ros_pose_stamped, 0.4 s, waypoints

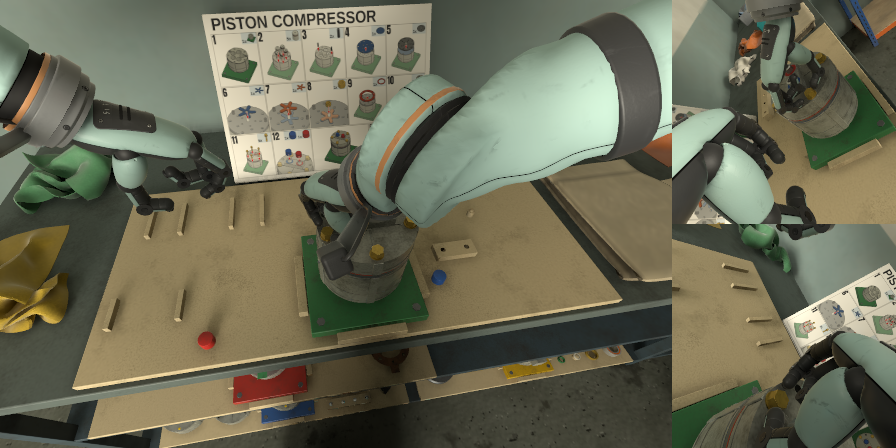R 432 4 160, 0 0 -100, 81 59 0, 11, tips 13 23 90, 15 56 91, 5 36 61. L 426 145 223, 0 0 -100, -44 90 0, 15, tips 14 -20 91, 14 -58 91, 5 -37 62. Base. Head -1 37. Camera 206 -1 460, 63 -1 -78, -2 -100 0
right_pose: {position: {x: 0.4321, y: 0.0043, z: 0.1602}, orientation: {x: 0.452, y: 0.892, z: 0.001, w: 0.001}}
right_gripper: {position: 0.0109}
right_thumb: {thumb_x: 0.0134, thumb_y: 0.0227, thumb_z: 0.0904}
right_index: {index_x: 0.0145, index_y: 0.0562, index_z: 0.0911}
right_middle: {middle_x: 0.0053, middle_y: 0.0362, middle_z: 0.0612}
left_pose: {position: {x: 0.4260, y: 0.1450, z: 0.2232}, orientation: {x: 0.225, y: -0.974, z: -0.001, w: 0.002}}
left_gripper: {position: 0.0147}
left_thumb: {thumb_x: 0.0142, thumb_y: -0.0201, thumb_z: 0.0907}
left_index: {index_x: 0.0141, index_y: -0.0580, index_z: 0.0915}
left_middle: {middle_x: 0.0052, middle_y: -0.0366, middle_z: 0.0620}
base: {forward: 0.0000, left: 0.0000, turn_left: 0.000}
head: {pan: -0.017, tilt: 0.646}

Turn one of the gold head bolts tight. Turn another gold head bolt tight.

right_pose: {position: {x: 0.4320, y: 0.0026, z: 0.1661}, orientation: {x: 0.446, y: 0.895, z: 0.001, w: 0.001}}
right_gripper: {position: 0.0116}
right_thumb: {thumb_x: 0.0131, thumb_y: 0.0227, thumb_z: 0.0904}
right_index: {index_x: 0.0151, index_y: 0.0555, index_z: 0.0918}
right_middle: {middle_x: 0.0053, middle_y: 0.0370, middle_z: 0.0624}
left_pose: {position: {x: 0.4278, y: 0.1409, z: 0.2217}, orientation: {x: 0.229, y: -0.973, z: -0.002, w: 0.001}}
left_gripper: {position: 0.0119}
left_thumb: {thumb_x: 0.0142, thumb_y: -0.0221, thumb_z: 0.0902}
left_index: {index_x: 0.0141, index_y: -0.0560, index_z: 0.0915}
left_middle: {middle_x: 0.0052, middle_y: -0.0366, middle_z: 0.0617}
base: {forward: 0.0006, left: -0.0010, turn_left: 0.000}
